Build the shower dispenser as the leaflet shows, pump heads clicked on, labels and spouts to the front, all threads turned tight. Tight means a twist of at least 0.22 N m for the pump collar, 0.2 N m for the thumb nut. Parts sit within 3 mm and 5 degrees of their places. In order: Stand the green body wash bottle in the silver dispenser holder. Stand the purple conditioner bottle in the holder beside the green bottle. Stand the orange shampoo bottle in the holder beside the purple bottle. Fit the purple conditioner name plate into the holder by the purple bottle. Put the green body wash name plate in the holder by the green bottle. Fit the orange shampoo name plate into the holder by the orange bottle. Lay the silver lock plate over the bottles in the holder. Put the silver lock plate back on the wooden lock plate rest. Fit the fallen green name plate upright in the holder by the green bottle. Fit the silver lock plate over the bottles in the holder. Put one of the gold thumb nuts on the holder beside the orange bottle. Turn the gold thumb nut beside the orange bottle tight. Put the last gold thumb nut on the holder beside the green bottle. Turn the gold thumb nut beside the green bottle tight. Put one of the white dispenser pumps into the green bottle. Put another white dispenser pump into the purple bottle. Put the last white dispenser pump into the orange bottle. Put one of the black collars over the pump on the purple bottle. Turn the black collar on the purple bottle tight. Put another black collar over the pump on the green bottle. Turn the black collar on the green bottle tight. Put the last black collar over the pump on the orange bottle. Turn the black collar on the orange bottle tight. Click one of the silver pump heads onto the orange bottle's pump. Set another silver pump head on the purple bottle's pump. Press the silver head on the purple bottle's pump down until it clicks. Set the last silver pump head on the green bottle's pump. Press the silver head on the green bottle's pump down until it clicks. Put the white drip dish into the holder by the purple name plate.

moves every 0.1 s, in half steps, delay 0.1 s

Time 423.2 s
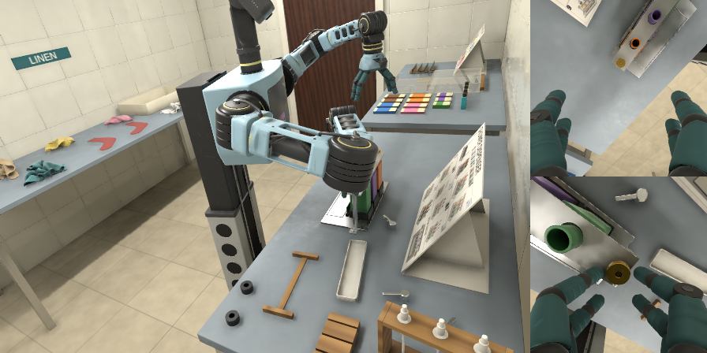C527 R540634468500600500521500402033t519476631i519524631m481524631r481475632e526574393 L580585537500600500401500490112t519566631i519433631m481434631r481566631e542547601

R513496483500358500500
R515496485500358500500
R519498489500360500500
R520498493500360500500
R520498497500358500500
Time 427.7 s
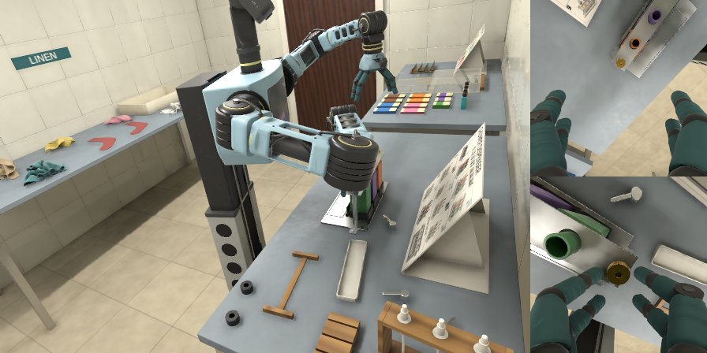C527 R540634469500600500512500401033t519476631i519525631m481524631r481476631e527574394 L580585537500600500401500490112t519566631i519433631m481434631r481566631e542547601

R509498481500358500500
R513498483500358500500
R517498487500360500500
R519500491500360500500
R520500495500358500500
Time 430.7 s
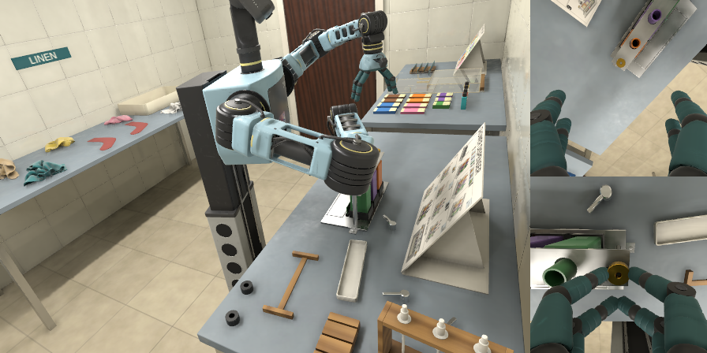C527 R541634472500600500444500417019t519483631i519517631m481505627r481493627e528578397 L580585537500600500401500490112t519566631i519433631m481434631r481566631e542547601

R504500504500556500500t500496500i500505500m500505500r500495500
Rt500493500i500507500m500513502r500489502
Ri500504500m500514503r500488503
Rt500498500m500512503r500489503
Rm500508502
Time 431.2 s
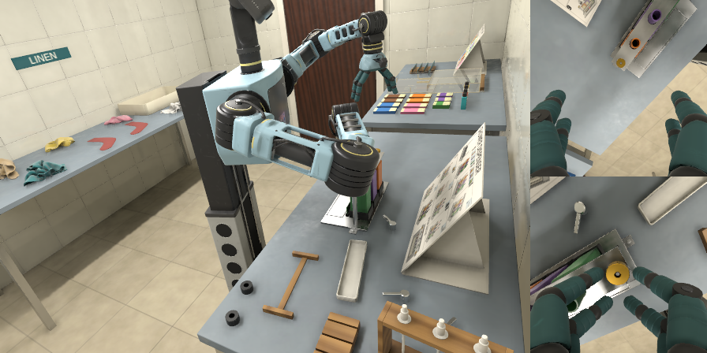C527 R542634473500600500414500449033t519475631i519524631m481516629r481483629e528579398 L580585537500600500401500490112t519566631i519433631m481434631r481566631e542547601

R494498498500476500500r500496501
R488498493500434500500
R487498487500396500500
R485498481500372500500r500499500
R487500477500364500500
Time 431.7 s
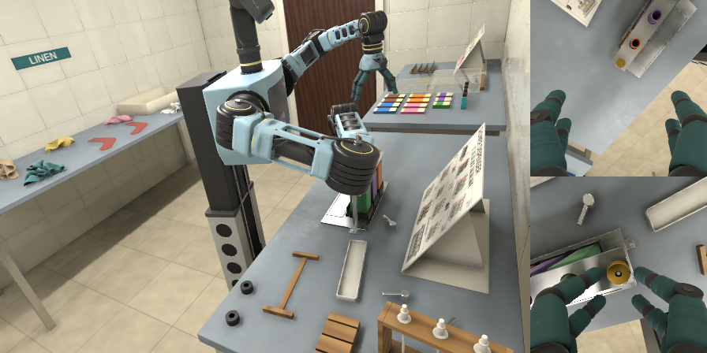C527 R541634473500600500431500427033t519475631i519524631m481524631r481477631e528578398 L580585537500600500401500490112t519566631i519433631m481434631r481566631e542547601

R491500477502360500500
R495500478502358500500
R500498476500358500500
R503498478500358500500
R507498478500358500500
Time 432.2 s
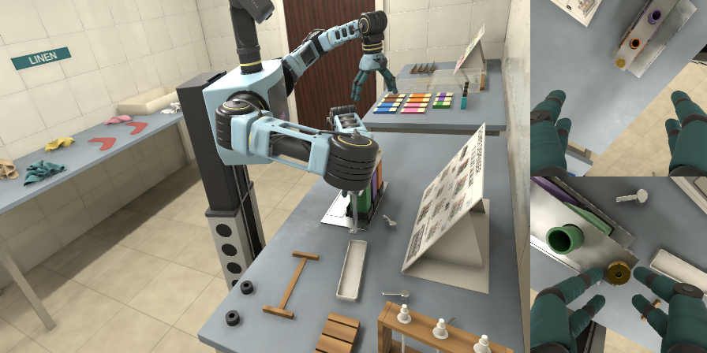C527 R540634469500600500521500402033t519475631i519524631m481524631r481476631e527573393 L580585537500600500401500490112t519566631i519433631m481434631r481566631e542547601

R513498483500358500500
R515498485500358500500
R517500489500360500500
R519500491500360500500
R520500497500358500500
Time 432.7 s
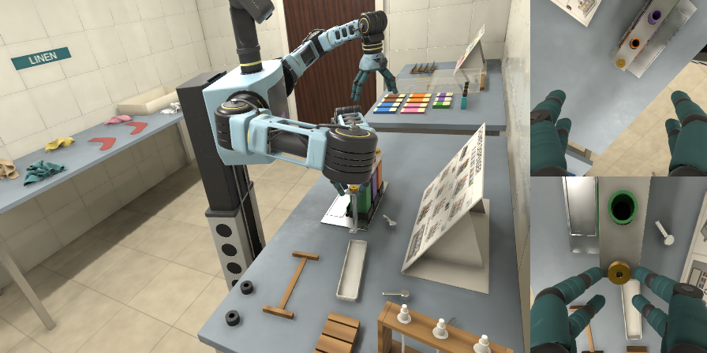C527 R543634465500600500593500464033t519475631i519524631m481524631r481476631e526568391 L580585537500600500401500490112t519566631i519433631m481434631r481566631e542547601

R520498501500358500500
R520498505500358500500t500504500i500495500m500496500r500504500
R517498509502358500500
R513500511502382500500t500504500m500496500r500504500
R508500506500424500500t500504500i500495500m500496500r500504500
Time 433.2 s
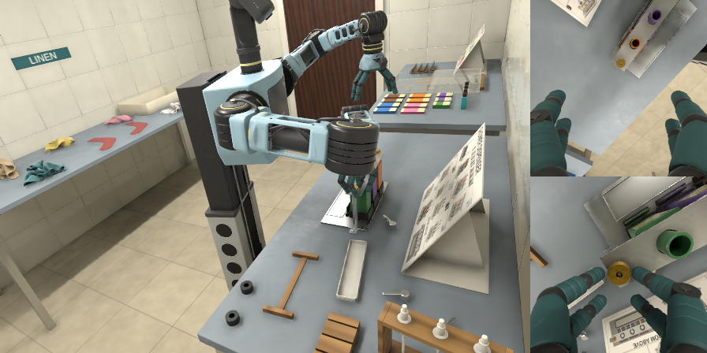C527 R547634466500600500581500558027t519478631i519521631m481521631r481478631e528565393 L580585537500600500401500490112t519566631i519433631m481434631r481566631e542547601

R498500500500486500500t500504500m500496500r500504500
R490498493500552498500t500502499i500496499m500497499r500503499e496498496
R483500489500600498500t500514494i500477490m500479491r500521491e491504487
R479500487500628500500t500526486i500461475m500464477r500536477e489506485
R477500490500638500500t500531482i500455466m500461470r500539470
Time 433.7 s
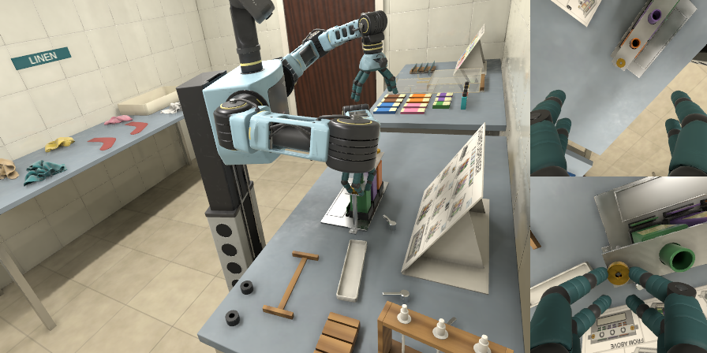C527 R547634466500600500578500563019t518482630i519517631m481513629r481487629e528565393 L580585537500600500401500490112t519566631i519433631m481434631r481566631e542547601

R476498494500640500500t500528484i500457468m500472478r500528478
R474498498500640500500t500528485i500457469m500472479r500528479
R476498502500642500500i500457470m500473480r500528480
R476498506500642500500t500527486i500458471r500527481
R477498511500642500500m500474481
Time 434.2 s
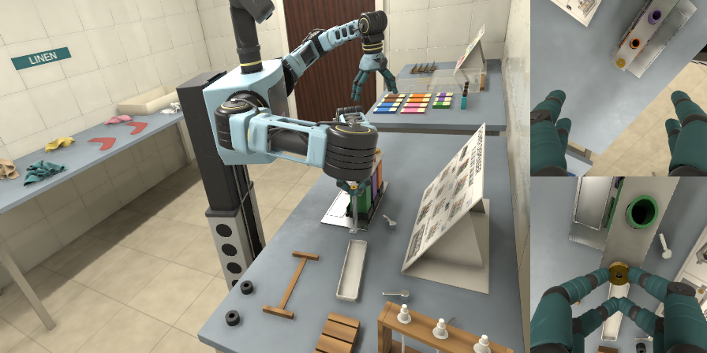C527 R543634465500600500596500471017t518484629i519517630m481505625r481495625e526568391 L580585537500600500401500490112t519566631i519433631m481434631r481566631e542547601

R481498515502642500500t500526487i500459472m500474482r500526482
R485498517502642500500t500525487i500460473m500475482r500525482
R487498519502642500500
R491498519500642500500t501524489i500461475m500476484r500524484
R497498522500642500500
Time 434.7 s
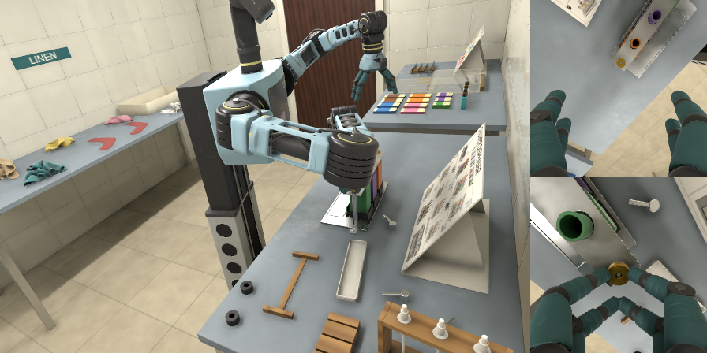C527 R540634468500600500528500404017t518484629i519517630m481505626r481495626e527573393 L580585537500600500401500490112t519566631i519433631m481434631r481566631e542547601

R501498520500642500500i500462476
R505498520500642500500t500513495i500479491m500487493r500513493
R509498519500642500500t499500500i500501500m500500499r500500499
R509498515500618500500t499498500i500503500m500502500r500498500
R505500508500576498500t500496500i500504500m500504500r500496500
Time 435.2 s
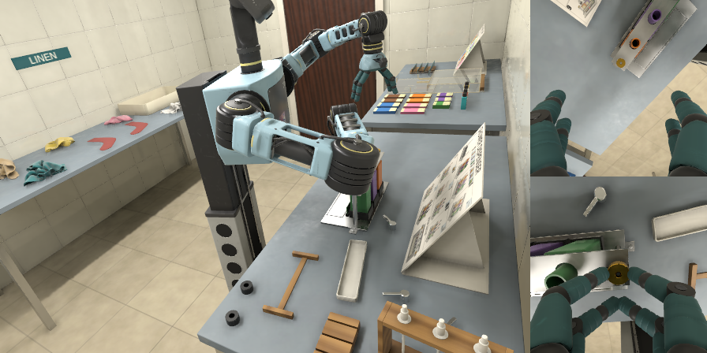C527 R541634472500600500435499424019t519483630i519518631m481506626r481494626e528578397 L580585537500600500401500490112t519566631i519433631m481434631r481566631e542547601

Rt500495500i500505500m500510502r500490502
Rt500494500i500505500m500512503r500488503
R498500498t500497501m500512504r500488504
Rm500509503r500491503
R496498498502494500500m500506502r500494502
